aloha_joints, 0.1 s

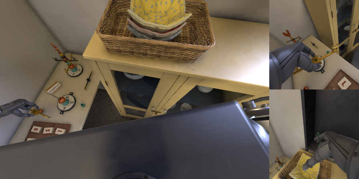R joints 12 131 39 106 -52 59 -108, 395 -188 815, 31 59 -74, 94 -30 16, 81, tips 13 -10 103, 18 89 104, 3 90 105, -11 90 102, -24 88 86. L joints 6 102 -56 98 -12 34 92, 325 451 222, -13 -23 -96, -84 54 -2, 11, tips 13 -21 104, 14 -52 105, 5 -38 53, -8 -35 47, -18 -35 43. Torso joints 864. Base. Camera 111 -10 751, 41 -8 -91, -19 -98 0
[0.111, 1.787, -0.976, 1.719, -0.201, 0.599, 1.602, 0.14, 0.013, -0.021, 0.104, 0.014, -0.052, 0.105, 0.005, -0.038, 0.053, -0.008, -0.035, 0.047, -0.018, -0.035, 0.043, 0.212, 2.279, 0.674, 1.857, -0.908, 1.027, -1.886, 1.00, 0.013, -0.010, 0.103, 0.018, 0.089, 0.104, 0.003, 0.090, 0.105, -0.011, 0.090, 0.102, -0.024, 0.088, 0.086, 0.864, 0.000, 0.000, 0.000]

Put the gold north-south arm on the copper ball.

[0.012, 1.595, -0.642, 1.615, -0.582, 0.583, 2.147, 0.00, 0.015, -0.037, 0.099, 0.016, -0.036, 0.099, 0.005, -0.038, 0.053, -0.009, -0.035, 0.048, -0.018, -0.035, 0.042, 0.212, 2.279, 0.674, 1.857, -0.908, 1.027, -1.886, 1.00, 0.013, -0.010, 0.103, 0.018, 0.089, 0.104, 0.003, 0.090, 0.105, -0.011, 0.090, 0.102, -0.024, 0.088, 0.086, 0.864, 0.000, 0.000, 0.000]
